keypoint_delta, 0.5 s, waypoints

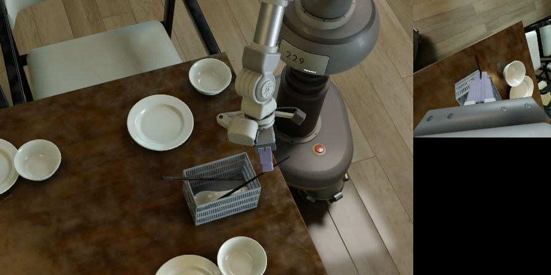R 197 1413 788, 19 90 -39, 5 -41 -91, 3. Camera 1563, 3 85 52, 100 -4 0

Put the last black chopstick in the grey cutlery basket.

R491507497506508521507491483
